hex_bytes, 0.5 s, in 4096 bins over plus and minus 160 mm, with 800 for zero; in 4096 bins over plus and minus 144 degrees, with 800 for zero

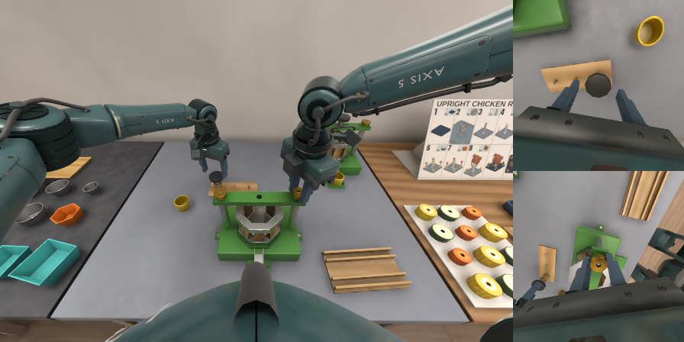R 97 322 274, 0 100 0, 47 0 -88, 29. L -143 428 460, 0 100 0, -93 0 36, 68. Base. Head 0 43. Camera 527, 0 68 73, 100 0 0

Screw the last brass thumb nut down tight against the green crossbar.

7FF7F77FB801803970FFC800800800800800800621800800800800800
